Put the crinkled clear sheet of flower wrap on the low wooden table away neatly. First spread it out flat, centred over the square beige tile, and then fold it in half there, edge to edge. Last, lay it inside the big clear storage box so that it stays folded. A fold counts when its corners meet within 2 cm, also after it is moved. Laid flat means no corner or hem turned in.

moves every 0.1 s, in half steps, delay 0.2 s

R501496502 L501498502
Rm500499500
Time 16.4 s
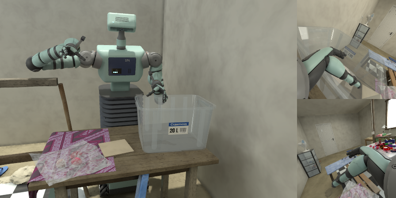C514 R415510486568546443446479418080t513490603i518589604m503590605e332524550 L512566524454544423412485544080t513510603i518411604m503411605e525593623

Ri498500500m500484499
Ri496500500m500463488
Ri496500500m501453468
Ri497500500m502465463
hold
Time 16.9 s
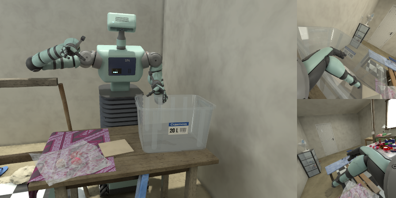C514 R415510486568546443446479418068t513490603i514589604m504552593e332524550 L512567524454544423412485544080t513510603i518411604m503411605e525593623

Rm501496488
Rm500498494
Rm500500496
R501498502m500500497
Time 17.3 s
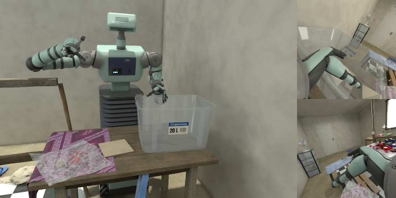C514 R415510486568546443446479418060t513489603i513589604m505537565e332524550 L512567524454544423412485544080t513510603i518411604m503411605e525593623

R502504495499502507500
R504514485497506517500e516510477
R510524473494508525500e525520464
R517532466494508534500e534516455
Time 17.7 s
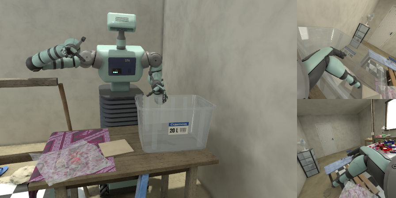C514 R416513484564549441446475420061t513489603i513589604m505537563e334524548 L512566524454544423412485544080t513510603i518411604m503411605e525593623

R525532464492510544500e543508447
R533528467487510552500e550502441
R538524473484508556500e555498443
R541516479482506555500e555492448
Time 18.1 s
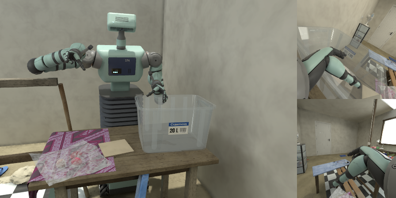C514 R420521475542562434452453426061t513489603i513589604m505537562e343526536 L512566524454544423412485544080t513510603i518411604m503411605e525593623

R540506486482506551500e551484454
R532500494485504543500e543484464
R524496500488502530500e529486478
R512496501492502517500e516492488
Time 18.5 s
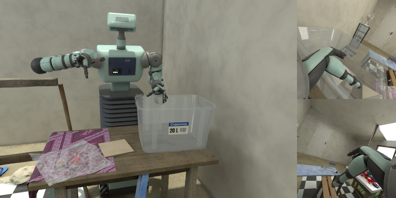C514 R427523471514563424472429436061t513489603i513589604m505537562e354524527 L512567524454544423412485544080t513510603i518411604m503411605e525593623

R504496503
hold
hold
hold
hold
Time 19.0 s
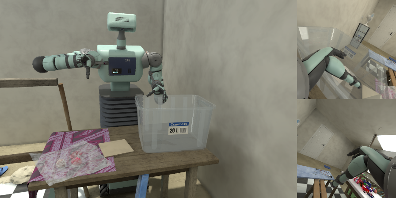C514 R429523471509562422477425438061t513489603i513589604m505537562e356523525 L512567524454544423412485544080t513510603i518411604m503411605e525593624

hold
R500494504
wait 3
R503498501
R510510498499500498500
R521530492501500493500e527548492
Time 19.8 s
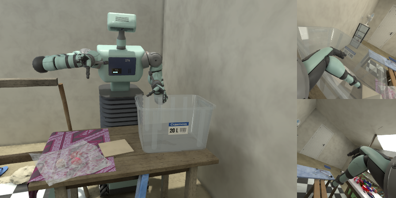C514 R429523471509562422477425438061t513489603i513589604m505537562e356523525 L512567524454544423412485544080t513510603i518411604m503411605e525593624

R532554487503502488500e540582492
R539578484504506485500e553608500
R541600488505512482500e565628516 L501496502
R538622500509518481500e574642536
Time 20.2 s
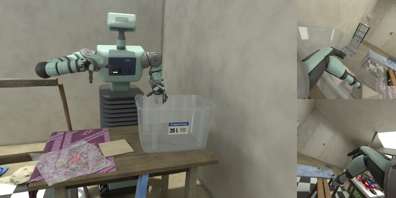C514 R433530469511562423473427437061t513489603i513589604m505537562e361532524 L512567524454544423412485544080t513510603i518411604m503411605e525593623

R529636515514522482500e576644559
R522644527516526486500e578634581
R515640542518528492500e578616596
R511628552518526496500e573594599
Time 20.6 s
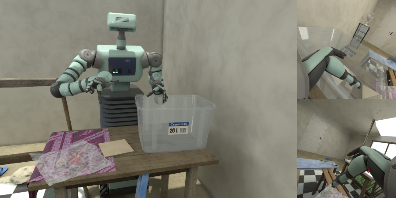C514 R441557468510566426455437437061t513489603i513589604m505537562e376563531 L513567524454544423412485544080t513510603i518411604m503411605e525593623

R508608554516524497500e562568590
R504580547515518500500e549544572
R502548532510512502500e533524546
R501520517504506500500
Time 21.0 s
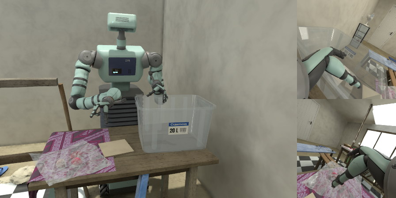C514 R443588480499576436439448440061t513489603i513589604m505537562e394586556 L513566524454544423412485544080t513510603i518411604m503411605e525593623

hold
R498498501
hold
hold
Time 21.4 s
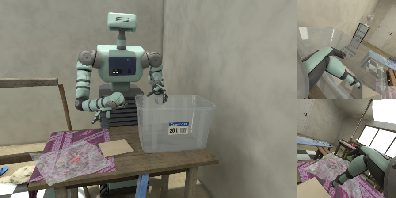C514 R443593483496579438437450441061t513489603i513589604m505537562e396587559 L513566524454544423412485544080t513510603i518411604m503411605e525593623

hold
hold
R498496501
hold
R500496500
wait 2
R497506499498500501500t500503501i500497501
R496518497497500504500t500507502i500494502m500500499
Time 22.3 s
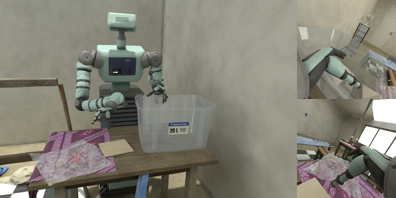C514 R443593483496579438437450441061t513489603i513589604m505537562e396587559 L513566524454544423412485544080t513510603i518411604m503411605e525593623

R494534496496500506500t500501500i500499500m500500499
R496548495494500507500t500505500i500496500m500500501
R495554494492500506500t500509500i500491500m500500501
R494552492492500506500t500513500i500490499e494496492
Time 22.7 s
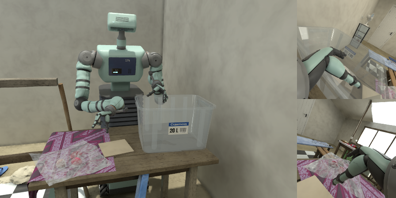C514 R442599482493577436438447442054t513493604i513584605m505537562e395587559 L513566524454544423412485544080t513510603i518411604m503411605e525593623

R496540495495500504500t500512500i500493499
R496524497497498504500t500512500i500493499
R497510499t500506500
Rt500504500i500495500
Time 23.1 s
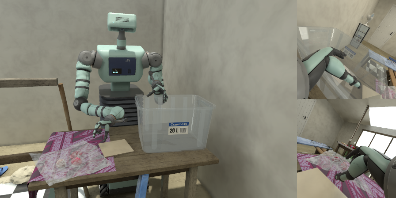C514 R441610480490573432441441445033t513508604i513572605m505537563e394587558 L513566524454544423412485544080t513510603i518411604m503411605e525593623

Rt500502500i500496500
Rt501512499i501487499m500500498
Rt500501500i500498500m500500499
Rt500507499i500493499
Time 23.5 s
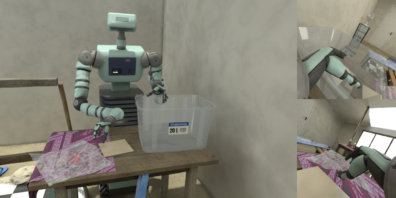C514 R441610480490573432441441445023t513514604i513564605m505537562e394587558 L513566524454544423412485544080t513510603i518411604m503411605e525593623

R501500502499502503500t499496500i499505500m500500501
R500506500494502507500i499503500
R501516497491502513500
R500524496487504519500t500499500
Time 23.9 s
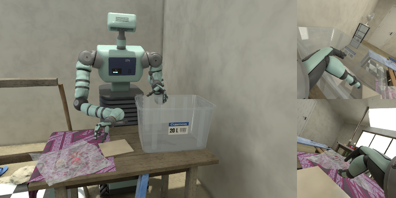C514 R441611480488572431442438446022t513516604i513564605m505537562e395587558 L513566524454544423412485544080t513510603i518411604m503411605e525593623

R497524493487504519500
R490518487488504517500i500499500
R481510482493502512500t500504500i500497500m500500499
R477502480496500506500t500501500i500499500m500500501
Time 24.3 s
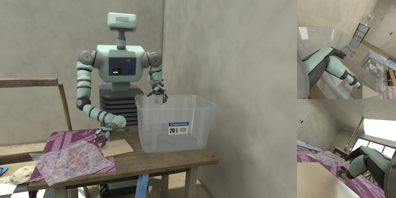C514 R440616477476562425450426454023t513515604i513564605m505537562e400586557 L513566524454544423412485544080t513510603i518411604m503411605e525593623

R478498482497500504500t500504500i500497500m500500499
R482498484t500499500i500500501m500500501
R489496492
R496496500i500501500
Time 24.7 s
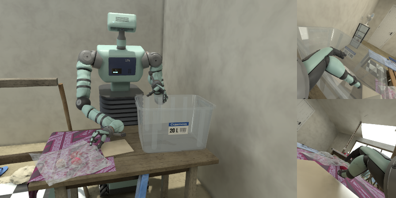C514 R435617473473560424453423456019t513517604i513562605m505537562e398585554 L513566524454544423412485544080t513510603i518411604m503411605e525593623

hold
Rt500502500i500495499
Rt500504500i500495500
Rt500504500m500500499
Rt500504500i500496500
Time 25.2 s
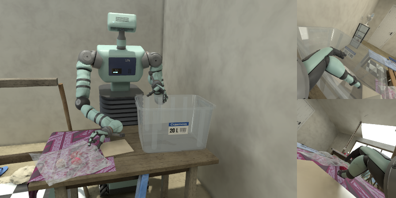C514 R435617472474560424453423456019t513517604i513561605m505536563e398585554 L513566524454544423412485544080t513510603i518411604m503411605e525593623

Rt500503500i500495500
Rt500503500i500495500
Rt500504500i500495500
Ri500495500
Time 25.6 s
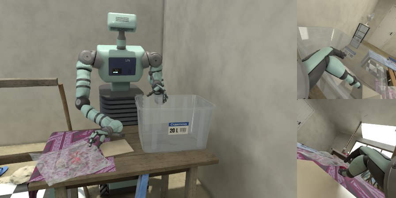C514 R435617472474560424453423456012t513521604i513556605m505536562e398585554 L513566524454544423412485544080t513510603i518411604m503411605e525593623

Rt500504500i500495500
Rt500504500i501495500
Rt500504500i501494500
Rt500504500i501494500
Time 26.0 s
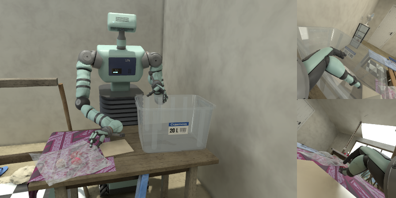C514 R435617473474560424453423456006t513525604i513550606m505536562e398585554 L513566524454544423412485544080t513510603i518411604m503411605e525593623

Rt500504500i501494499
Rt500504500i501494498
Rt500504500i501495498
Rt500504500i500497499
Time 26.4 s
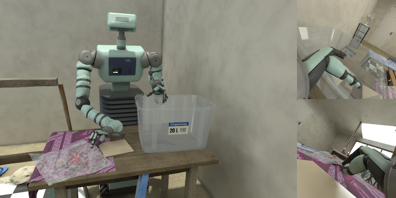C514 R435617473474560424453423456000t513529604i514543605m505536562e398585554 L513566524454544423412485544080t513510603i518411604m503411605e525593623

Rt500505500i500498500
Rt500506500
Rt500507500i501497499
Rt500508499i501496499
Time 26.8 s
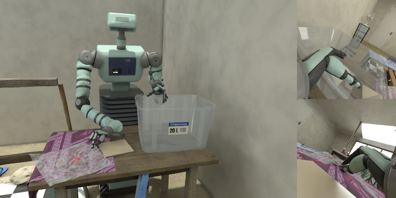C514 R435617473474560424453423456000t513531605i514543605m505536562e398585554 L513566524454544423412485544080t513510603i518411604m503411605e525593623

Rt500508498i500497499
Rt501509496i501492497m500500499
Rt501515495i502486495m500500497
Rt502517494i503486494
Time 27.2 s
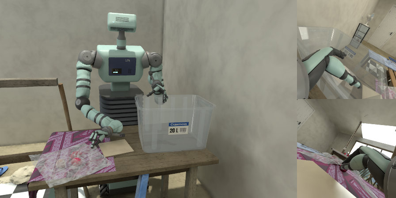C514 R435617473474560424453423456000t512534606i514544606m505536562e398585554 L513566524454544423412485544080t513510603i518411604m503411605e525593623

Rm500500497
Rm500500497
hold
Rm500500497
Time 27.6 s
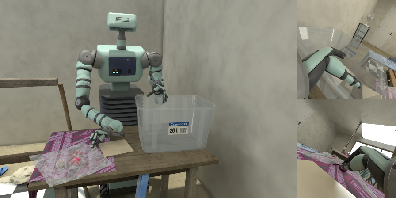C514 R435617473474560424453423456000t512535605i514543605m505537559e398585554 L513566524454544423412485544080t513510603i518411604m503411605e525593623

hold
R500494500m500500498
R500486500498500501500m500500498
R499474503495500504500
R499456503494500507500m500501498e487494491
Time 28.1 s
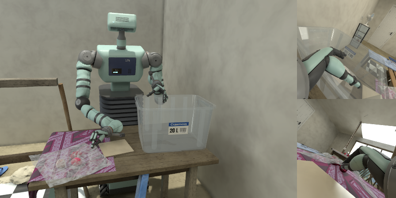C514 R435616472473559424453423456000t512535605i514543605m505537555e398585554 L513566524454544423412485544080t513510603i518411604m503411605e525593623

R500440500494500507500e482492486
R500430500494500505500e482494489
R499420503492500506500e482494489
R499408503494500505500e482490484
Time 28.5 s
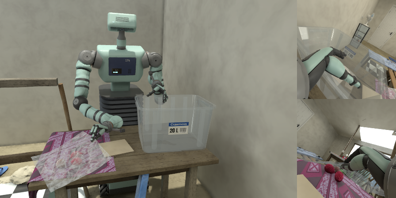C514 R435604472471555422457419459000t512535605i514543605m505538553e394584552 L513567524454544423412485544080t513510603i518411604m503411605e525593623

R498398501e482486480
R500392500503498496500e485484478
R500390500509496491500e492484477
R501390502515494484500e501486478
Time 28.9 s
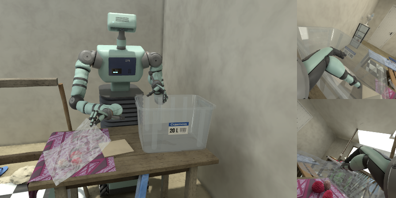C514 R435583472471554421458418460000t512535605i514543605m505538553e390581549 L513566524454544423412485544080t513510603i518411604m503411605e525593623

R500394500519492480500e514486478
R503402496523490478500t502515495e524484476
R503416492524488480500
R503434483525482482500
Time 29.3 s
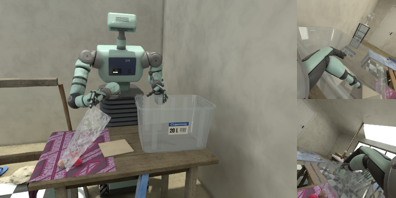C514 R436561472485569429451432445000t512535605i514543605m505538553e392578544 L513566524454544423412485544080t513510603i518411604m503411605e525593623

R504450476524478485500
R507466472520476486500
R508476470518474487500
R508482470519472489500e488474470
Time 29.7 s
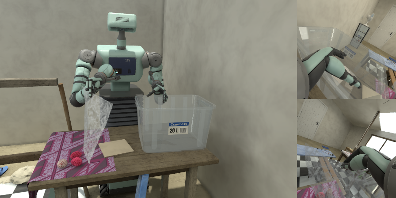C514 R438551467504581442453450427000t512536605i514544606m505538553e396574539 L513566524454544423412485544080t513510603i518411604m503411605e525593623

R510488469519472489500e482472471
R512490468517470490500
R513492467516470488500
R514496469516470488500
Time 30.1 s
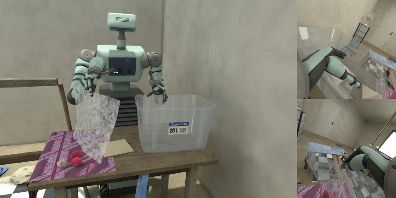C514 R441548460522587457468465412000t511537605i514544606m505538553e394568533 L513566524454544423412485544080t513510603i518411604m503411605e525593623

R515496471515468489500
R518500472513468490500
R520500473513468490500
R523502474512468488500
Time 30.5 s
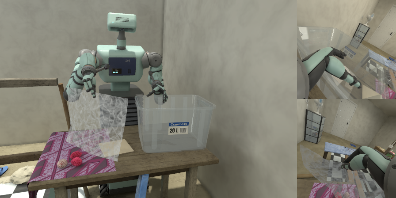C514 R445548454538589475488478403000t511537605i514544606m505538553e391563528 L513566524454544423412485544080t513510603i518411604m503411605e525593623

R523504474512468488500
R523506474512468488500
R523504474512468488500
R520504477510472489500
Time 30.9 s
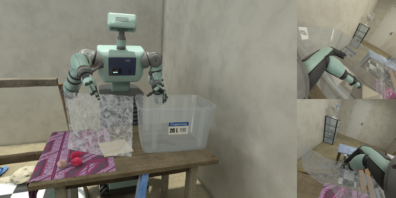C514 R451549448550587494511487401000t511536605i514544606m505538553e391557524 L513566524454544423412485544080t513510603i518411604m503411605e525593623

R518504483507476492500
R513502490504484494500
R508500494503490496500
hold
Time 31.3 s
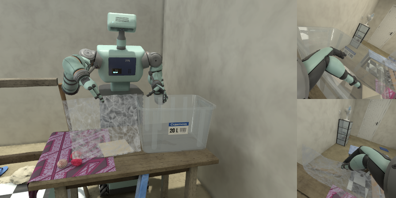C514 R455551445555583509527492404000t511536605i514544606m505538553e394552521 L513566524454544423412485544080t513510603i518411604m503411605e525593623

hold
hold
hold
hold
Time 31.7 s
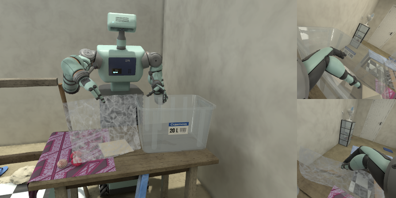C514 R455551444555583511530493405000t511536605i514544606m505538553e395550520 L512566524454544423412485544080t513510603i518411604m503411605e525593623

hold
R499498503
hold
hold
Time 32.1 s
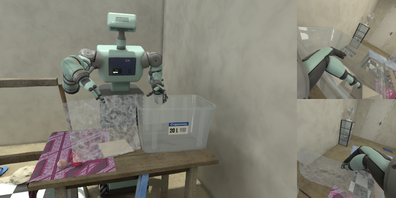C514 R455551444555583511530493405000t511536605i514544606m505538553e395551520 L513566524454544423412485544080t513510603i518411604m503411605e525593623

hold
hold
hold
hold
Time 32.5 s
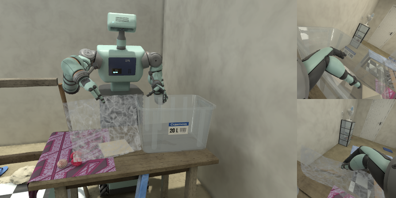C514 R455551444555583511529493405000t511536605i514544606m505538553e395551520 L513566524454544423412485544080t513510603i518411604m503411605e525593623

hold
R504498503498496501500
R509502500496492502500
R515508495493486503500
R523514492490480502500
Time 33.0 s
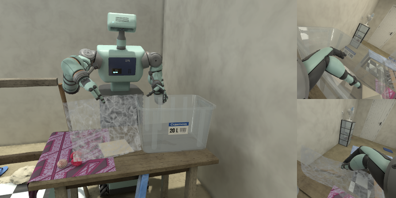C514 R456551444555583511531492405000t511536605i514544606m505538553e396550520 L512566524454544423412485544080t513510603i518411604m503411605e525593623

R530518493486476504500
R531522495486472504500
R519524502490472498500
R505524515496476491500
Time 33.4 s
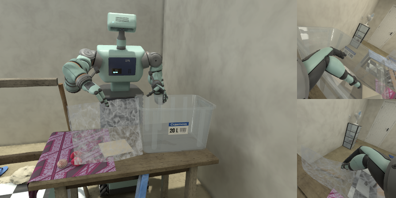C514 R461556442550586513547486413000t511537605i514544606m505538553e401547519 L512566524454544423412485544080t513510603i518411604m503411605e525593623

R490520527502482486500
R479516532505488482500
R477514535504492485500
R476514538503494488500
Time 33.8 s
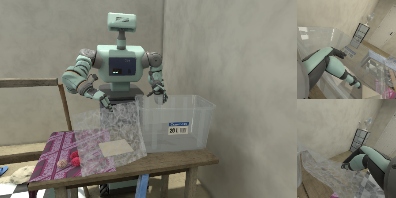C514 R462561445553583519558481421000t511537605i514544606m505538553e401549520 L513566524454544423412485544080t513510603i518411604m503411605e525593623

R473514546499498489500
R468516555494502492500
R468518559489506496500
R468520559487508500500
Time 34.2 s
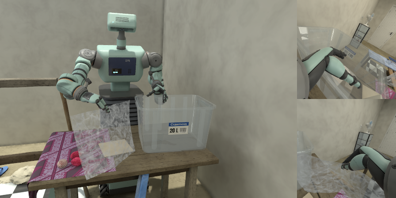C514 R456565454561577521559475423000t511536605i514544606m505538553e392564529 L513566524454544423412485544080t513510603i518411604m503411605e525593623

R470522558482510504500
R473524557478514510500e478556570
R478524552475516514500
R482524551474518515500
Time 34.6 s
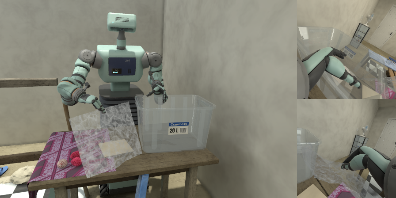C514 R450569465561579510554467423000t511536605i514544606m505538553e385574539 L512566524454544423412485544080t513510603i518411604m503411605e525593623

R483528552475518512500
R486532555477516508500
R491538557478514501500
R496540557482512495500
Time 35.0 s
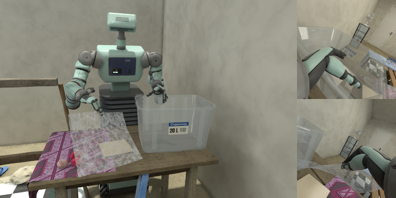C514 R445577477552584483546456423000t511536605i514544606m505538553e383587562 L512566524454544423412485544080t513510603i518411604m503411605e525593623

R499540554487510491500e493520589
R501538548490506487500e480510576
R500528538493504490500e482504555
R501516526497502493500e486500531
